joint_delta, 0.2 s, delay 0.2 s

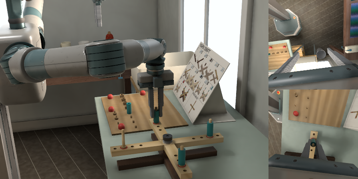R joints 109 51 -110 112 -81 81 -32, 556 -287 115, 0 0 -100, 100 1 0, 21. L joints 2 118 13 103 121 -97 18, 424 541 345, 0 0 -100, 0 100 0, 128. Torso joints 623. Base. Camera 267 -1494 673, 16 93 -34, 98 -18 -4

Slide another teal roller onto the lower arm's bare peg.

R500499500500500500501514 B500500500
